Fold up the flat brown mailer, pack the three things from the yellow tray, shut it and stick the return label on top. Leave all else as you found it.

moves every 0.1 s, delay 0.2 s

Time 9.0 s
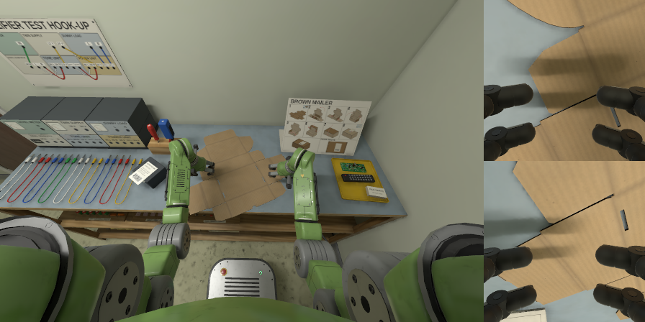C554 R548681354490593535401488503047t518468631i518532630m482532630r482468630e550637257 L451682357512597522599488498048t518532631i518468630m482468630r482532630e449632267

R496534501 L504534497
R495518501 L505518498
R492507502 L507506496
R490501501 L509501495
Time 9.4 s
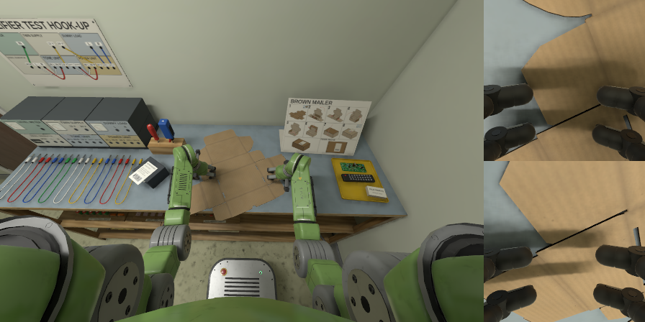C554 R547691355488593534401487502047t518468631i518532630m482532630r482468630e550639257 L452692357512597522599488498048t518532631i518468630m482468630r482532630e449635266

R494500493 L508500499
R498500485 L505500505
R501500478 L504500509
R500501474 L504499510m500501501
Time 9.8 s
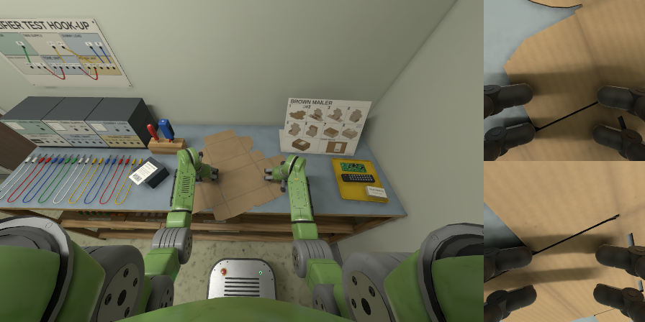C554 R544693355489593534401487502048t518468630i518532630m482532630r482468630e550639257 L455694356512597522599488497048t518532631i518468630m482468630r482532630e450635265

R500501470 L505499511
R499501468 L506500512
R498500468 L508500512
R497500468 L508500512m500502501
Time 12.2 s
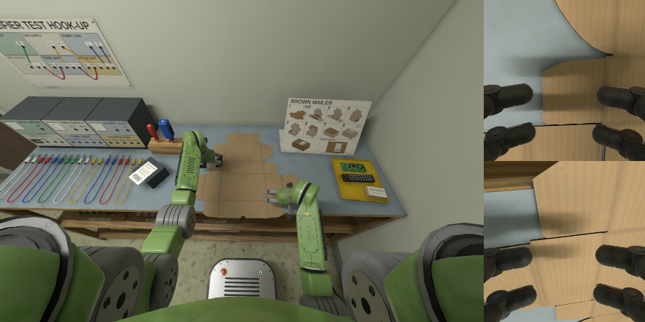C554 R544684323489593535401487502048t518468630i518532630m482532630r482468630e549638224 L460684371512597522599488498048t518532631i518468631m482468631r482532631e451629280

R482483487500520509500 L513498491492452493500t500516505i500486503m500486503r500514503
R482484486499520509500 L513499491492452494500i500491501r500509501
R481487485499520509500 L514498491492452494500t500505499
R480491485500520509500 L514498491492452494500
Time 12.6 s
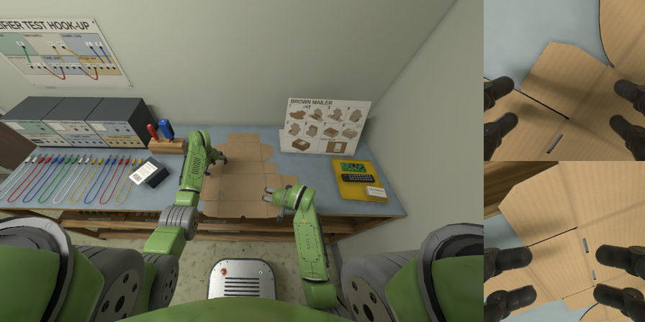C554 R538677319489592537406478527048t518468630i518532630m482532630r482468630e551637219 L464684368510598519582481554086t518551647i518448646m482449647r482552646e453630280

R480498484500520509500 L513498490493452495500
R480505483500519509500 L513498490493452496500
R482511484500519509500 L513498491493452497500
R483516485499520510500 L514498492494452497500
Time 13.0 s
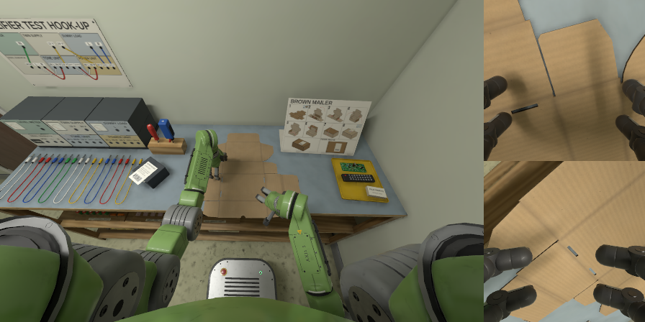C554 R529673312489591540424466555048t518468630i518532630m482532630r482468630e556636215 L470683364507599513519486597099t518558646i518442647m482443647r482557647e456630280

R485519486499520511500 L514499491494451498500
R486519486500519510500 L513499490494451498500
R489515489500515508500 L513498491495451499500
R494507494 L513498490495452499500
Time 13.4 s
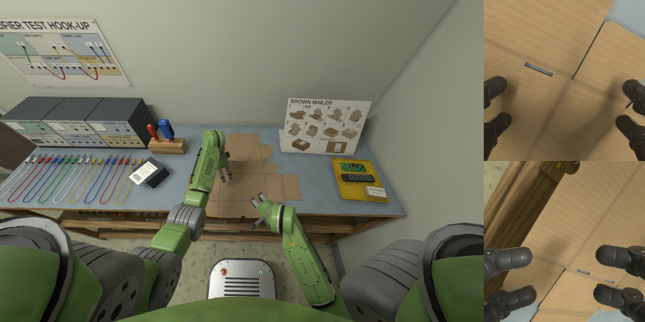C554 R522679306489590543447458574048t518468630i518532630m482532630r482468630e563636211 L476683360504600508452495587099t518558646i518442647m482443647r482558647e458630281

R498501498500502502500 L513498491496452500500
L513499491496452501500
L510499493497462501500
L505499495498480500500
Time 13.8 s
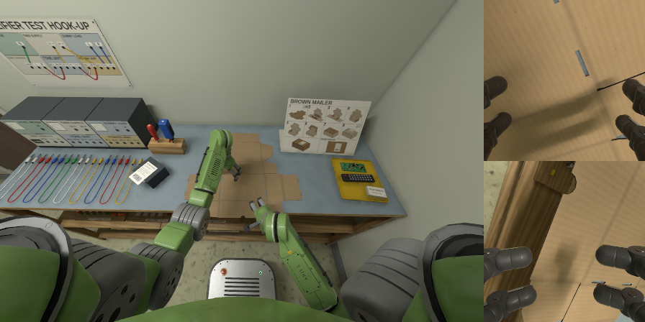C554 R519683304488589545461455580048t518468630i518532630m482532630r482468630e566636211 L481683357501600503407500536099t518558646i518442647m482443647r482558647e461631281

R499500499
hold
hold
hold
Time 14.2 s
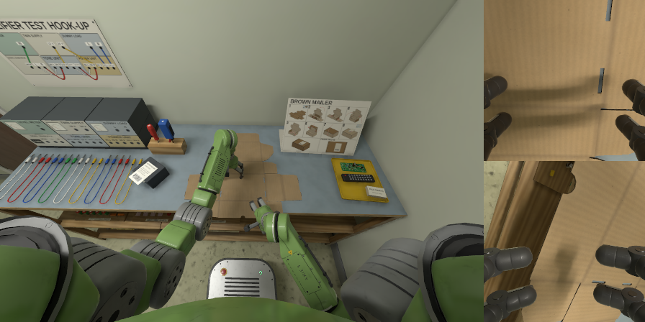C554 R519683304488589545461455580048t518468630i518532630m482532630r482468630e566636210 L484682355500600500400500502099t518558646i518442647m482443647r482558647e462631282

R501516498501500500500 L499515497500499500500
R502532497502499500500 L499528495
R502537498 L499527495
R501530500 L500516498
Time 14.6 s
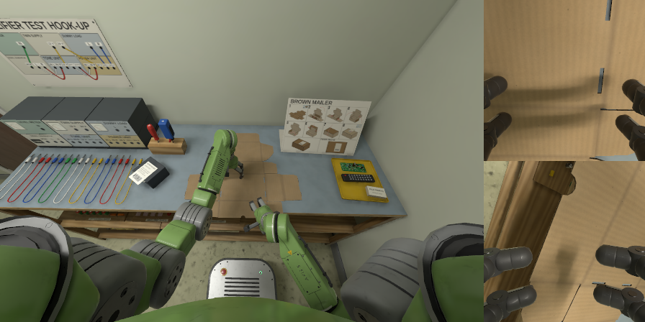C554 R519685304488589545461454580048t518468630i518532630m482532630r482468630e567637210 L484684355500600500400500502099t518558646i518442647m482443647r482558647e462632281

R500518505 L500510499
R500507510 L499512498
R499500515 Li500499500m500499500
R500498516 L499512498
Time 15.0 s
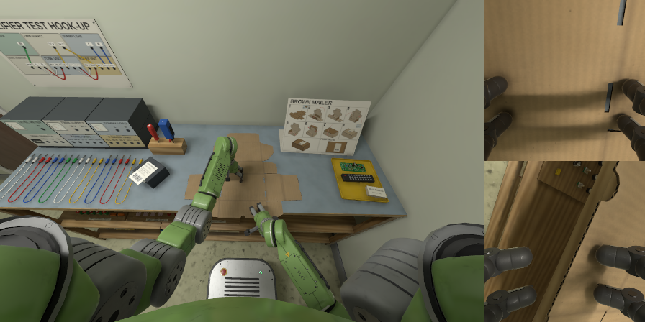C554 R519697304488588546460453579048t518468630i518532630m482532630r482468630e566638210 L484691354500600500400500501099t518558646i518443647m482443647r482559646e462634281

R500493513 L499512498m500498500
R500488509499500500500 Lr500498501
R499483512493499500500 Li500498500
R499480517488498499500
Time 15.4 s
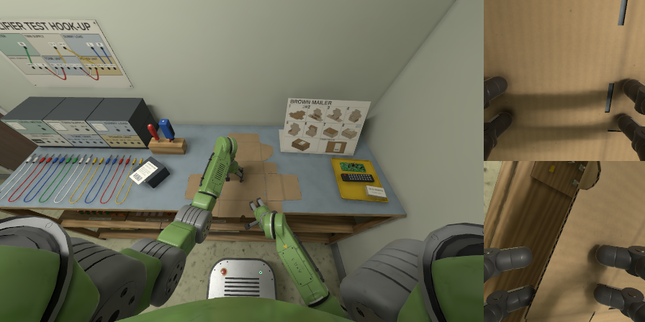C554 R520697310488588546460453579048t518468630i518532630m482532630r482468630e562640214 L484691355501600501400501501100t518558646i518443646m482443646r482559646e462634281

R499475519488498500500 Li500498501
R499473520492499500500r500504499 Lm500498500
R499473524493499500500r500507498 Lt500500501m500498500r500497502
R499476530493499499500r500509498
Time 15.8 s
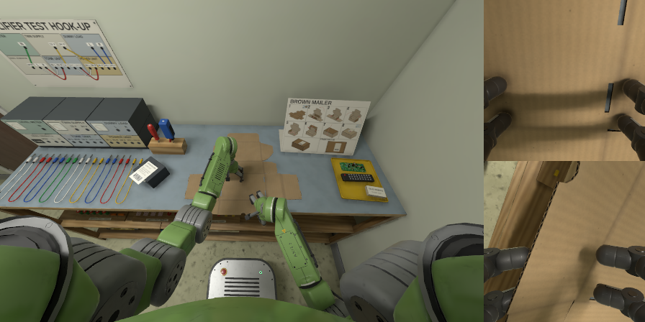C554 R519691314487592537459461582048t518468630i518532630m482532630r482463632e556641223 L484691355500600501400500501100t519558646i518442646m482442646r482559646e462634282

R499483536492499499500r500511497
R499491539492499499500 Li500498501m500501500
R499500539493499500500r500511498
R499507535495498500500
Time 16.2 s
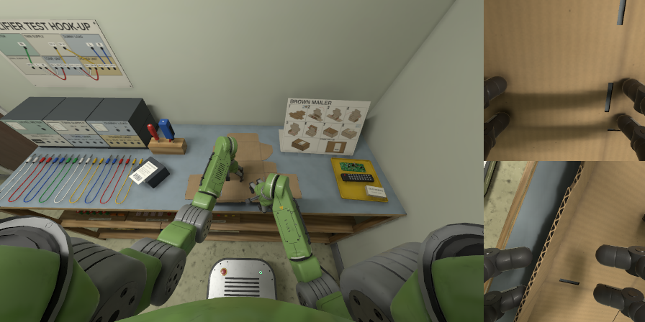C554 R519681325486596526458471586048t518468630i518532630m482532630r482463631e549641238 L484691356500600501400500500100t519558647i518442646m482441647r482559647e462634282

R499512529495498500500r500510498
R500514524496499500500 Lr500496501
R500513518r500508499
R500511512r500506500 Lt499500499
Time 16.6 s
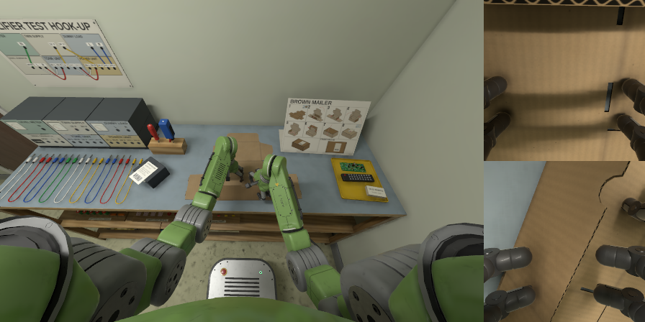C554 R519683337486598517456479587048t518468630i518532630m482532630r482468630e545639255 L484691355500600501400500500100t519558647i518442647m482441646r482559647e462633282

R500509508500499500500
R500505505r500506502 Lt499501499
R500497498r500506503
R500490489r500506504 Lt501500500i500501500
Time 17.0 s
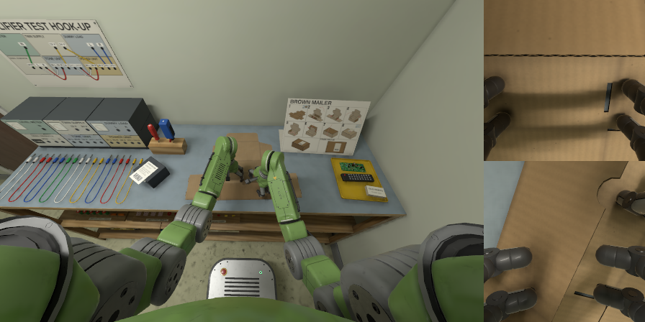C554 R520685342487598514457481588048t518468630i518532630m482532630r482469627e545639260 L484691356500600501400500500101t518558646i518440647m482441646r482558647e462634282

R500486478e504497479 Le499504497
R499487467r500502502
R499496460502500500500 Li500501501
R499504459503500500500r500498501 Lr500495501
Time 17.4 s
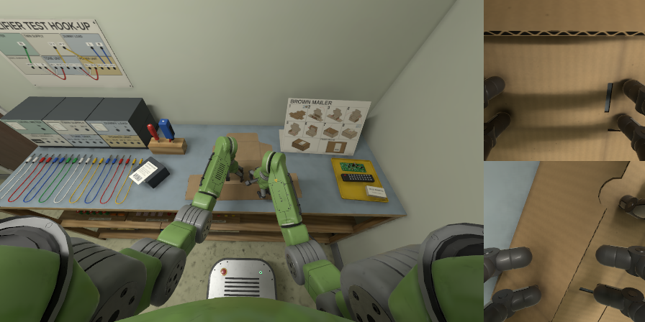C554 R520681337486598515456481588048t518468630i518532630m482532630r482473631e545639255 L484691355500600501400500500101t518558646i518441646m482442646r482559646e462634281

R499505472r500497500
Rr500496499 Li500502501
Rr500496498
Rr500497499 Lr500494502
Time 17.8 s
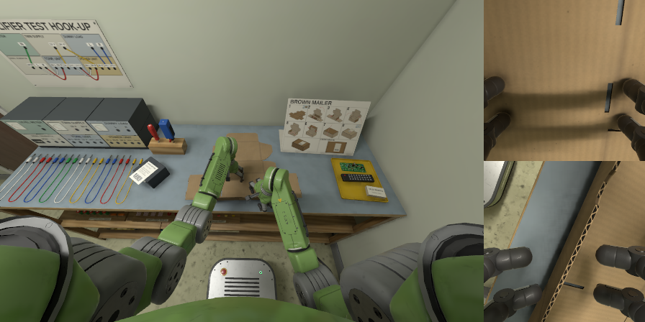C554 R519681322486597518456477587048t518468630i518532630m482532630r482472632e549640240 L484691355500600501400500500102t519558646i518441646m482442646r482559646e462634282

Li500503501
hold
R500502501 Lm500501500
R499502502
R499502502 Li500504502m500501501
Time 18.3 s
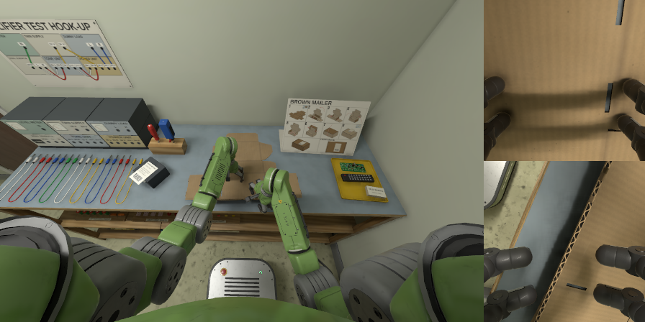C554 R519681322486597518456478587048t518468630i518532630m482532630r482468631e549640240 L484691355500600501400500500101t519558646i518441646m482442646r482559646e462634281

Lr500493503
hold
Lr500492502
R506503502502500499500 L498513497499500500500
R519508506507501497500 L499514498499499500500i500504501
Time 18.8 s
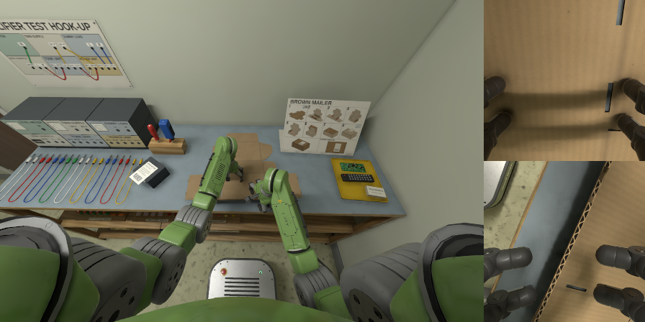C554 R519682322486597518456478587048t518468630i518532630m482532630r482468631e549640240 L484691355500600501400500500101t519558646i518441647m482442647r482559647e462634281

R530512508510502495500 L499514499499498500500
R535514510512502495500 Lm500501500
R533515511510501494500 Li500504501r500491502
R530516514506501493500 L499514498498499501500
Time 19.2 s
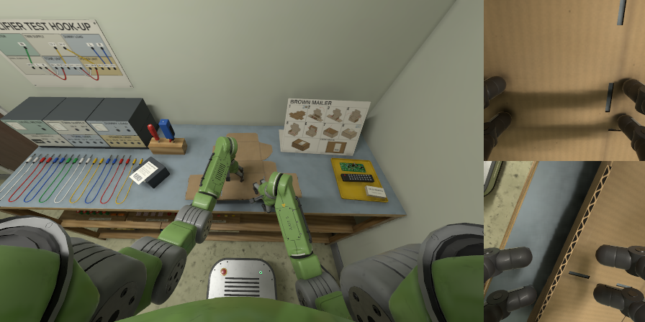C554 R526684324490596526456472586048t518468630i518532630m482532630r482468631e550641236 L485691356501600501400501500101t519558646i518442647m482442647r482559646e462634282

R521513517502497492500 Lm500500499r500490502
R506506520501490492500
R495501519500485493500
R491499515500482493500 Lr500489502
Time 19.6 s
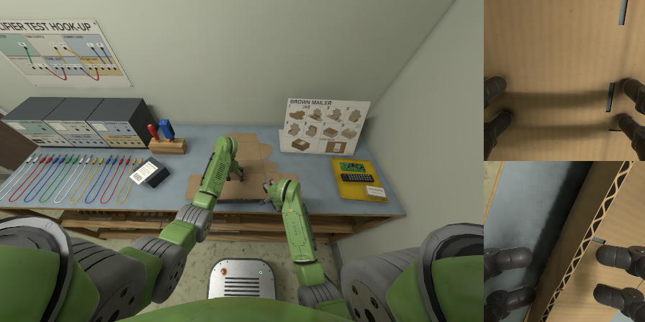C554 R538690329498594534453469583048t518468630i518532630m482532630r482468631e550642233 L484691356500600501400500499100t519558646i518442646m482442647r482560646e462634282

R491500512500482493500
R491500510500481493500
R491500509500481494500r500502499 Li500504502r500488502
R491501507500482494500
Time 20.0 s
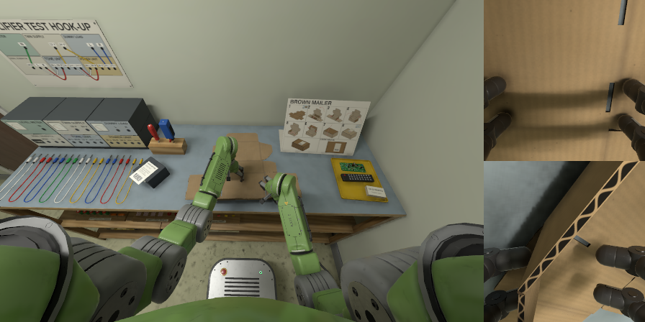C554 R536690334499594534435473571048t518468630i518532630m482532630r482467631e549642239 L484691356500600501400500499100t519558646i518442646m482442646r482560646e462634282

R491502505500482493500
R491502504500482493500r500502500 Lr500487502
R491501504500482494500 Li500505502
R491502504500481494500
